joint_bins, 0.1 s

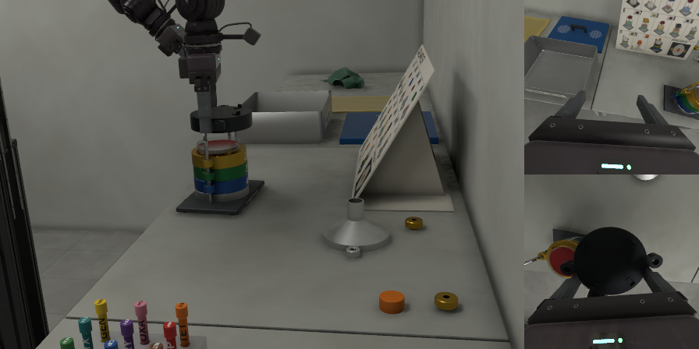R joints 77 54 -105 112 -69 -16 -29, 385 -221 198, -1 0 -100, -9 -100 0, 108. L joints -15 87 -48 135 21 -37 -114, 376 256 237, 70 -12 -70, -17 -99 0, 95. Torso joints 929. Base. Camera 402 -1350 438, 6 95 -30, 100 -8 -5

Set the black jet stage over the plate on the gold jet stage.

125 115 131 129 123 125 151 220 128 128 128 128 128 128 128 219 128 128 128 128
